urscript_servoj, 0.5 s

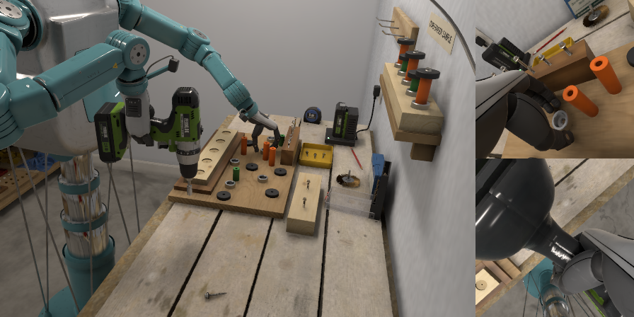R joints 55 57 -50 129 84 -99 148, 346 -183 257, -8 73 -68, 7 -67 -74, 0, tips 15 58 109, 21 44 88, 5 37 78. L joints 60 39 -87 80 27 -65 92, 547 282 44, 0 0 -100, -86 -50 0, 43, tips 15 -18 124, 21 -76 126, 4 -76 126. Torso joints 445. Base. Camera 748 -1034 648, -20 88 -44, 97 24 3
servoj([0.9532, 0.9919, -0.8695, 2.2440, 1.4739, -1.7243, 2.5807]) # right
rq_move(255) # right
set_thumb([0.015, 0.058, 0.109]) # right
set_index([0.021, 0.044, 0.088]) # right
set_middle([0.005, 0.037, 0.078]) # right
servoj([1.0394, 0.6728, -1.5103, 1.3988, 0.4675, -1.1327, 1.5973]) # left
rq_move(142) # left
set_thumb([0.015, -0.018, 0.124]) # left
set_index([0.021, -0.076, 0.126]) # left
set_middle([0.004, -0.076, 0.126]) # left
set_torso([0.445])
set_base([0.000, 0.000, 0.0000])

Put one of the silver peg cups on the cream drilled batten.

servoj([0.9657, 0.9910, -0.8707, 2.2625, 1.4618, -1.7397, 2.5964]) # right
set_thumb([0.020, 0.090, 0.080]) # right
set_index([0.019, 0.033, 0.075]) # right
set_middle([0.006, 0.035, 0.069]) # right
servoj([1.0315, 0.6697, -1.5109, 1.3915, 0.4588, -1.1245, 1.6035]) # left
rq_move(187) # left
set_thumb([0.015, -0.029, 0.124]) # left
set_index([0.021, -0.069, 0.126]) # left
set_middle([0.004, -0.065, 0.126]) # left
